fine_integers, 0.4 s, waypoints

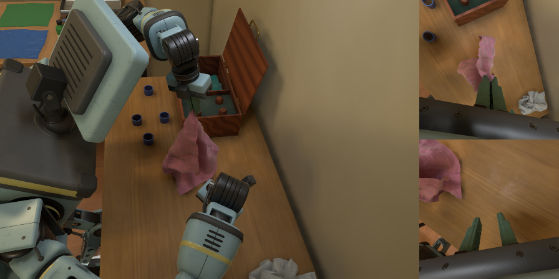R 502 -174 168, -3 35 -94, 63 -72 -28, 30. L 490 73 315, 21 1 -98, 78 -61 16, 2. Base. Camera 353 -606 959, 18 64 -74, 98 -19 7
50250,-17443,16829,-26343,-9399,-1302,2958,49011,7314,31545,27285,13468,2996,213,0,0,0

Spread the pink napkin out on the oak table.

53062,-16842,17164,-25139,-9516,-1839,2958,49660,7326,37999,25244,15165,4348,303,-1,2,-1
